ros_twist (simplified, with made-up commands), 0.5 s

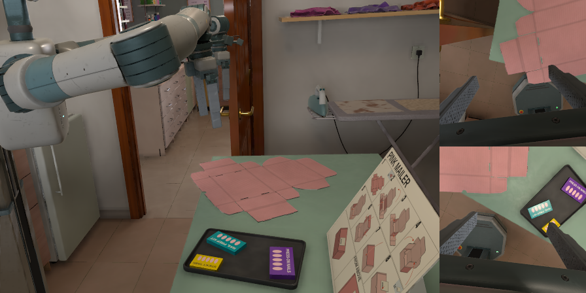R 535 -276 337, 8 1 -100, 0 -100 -1, 128. L 706 178 304, -1 1 -100, 0 -100 -1, 128. Base. Camera 276 -1272 610, 26 91 -33, 95 -29 -6

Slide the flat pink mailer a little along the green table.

right_twist: {linear: {x: -0.014, y: 0.019, z: 0.010}, angular: {x: -0.02, y: -0.01, z: 0.00}}
right_gripper: {position: 0.128}
left_twist: {linear: {x: -0.013, y: 0.018, z: 0.005}, angular: {x: -0.02, y: -0.01, z: 0.00}}
left_gripper: {position: 0.128}
cmd_vel: {linear: {x: 0.060, y: -0.070}, angular: {z: -0.022}}
